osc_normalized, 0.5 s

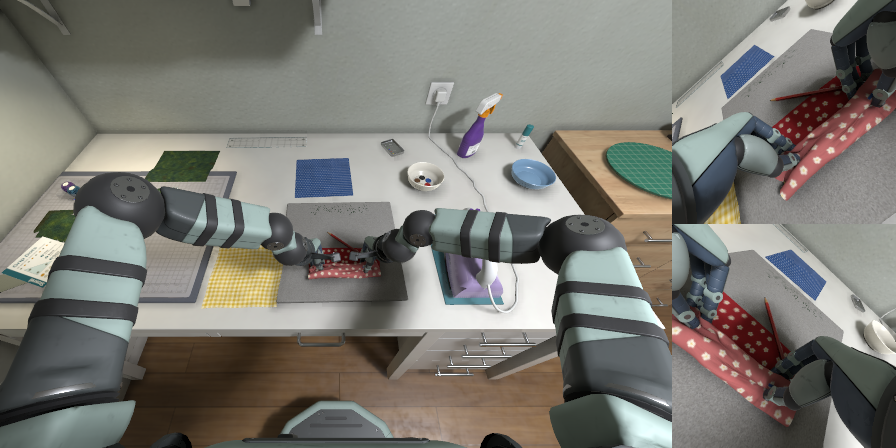R 514 -78 149, -17 22 -96, 98 2 -17, 13, tips 10 18 105, 18 43 105, 3 44 107, -11 39 103. L 506 41 152, -17 -24 -96, -98 -2 18, 0, tips 12 -31 104, 17 -43 106, 3 -44 105, -11 -44 102. Base. Head 0 52. Camera 131 0 815, 61 0 -79, 0 -100 0

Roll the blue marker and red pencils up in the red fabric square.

[0.000, 0.000, 0.000, 0.000, 0.000, 0.000, 0.99, 0.000, 0.000, 0.000, 0.000, 0.000, 0.000, 0.000, 0.000, 0.000, 0.000, 0.000, 0.000, 0.014, -0.002, 0.022, 0.000, 0.000, 0.000, 0.56, -0.003, 0.047, 0.001, -0.001, -0.038, 0.001, -0.001, -0.036, -0.001, 0.000, -0.041, 0.000, 0.000, 0.000, 0.000, 0.000, 0.000]
